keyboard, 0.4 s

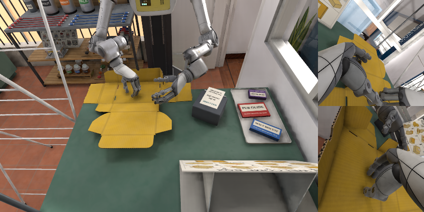R -192 670 705, -10 97 -24, 89 -2 -45, 31, tips 15 27 134, 24 74 135, 6 74 135, -11 75 131. L -60 595 644, -99 15 3, 3 -1 100, 104, tips 9 10 133, 25 -112 135, 7 -113 135, -12 -118 130. Base. Camera 690, -5 75 66, 100 7 0

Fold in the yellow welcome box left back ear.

R> z3 index 1 2 1 L> d1 r19 w32 i3 ring 0 4 1
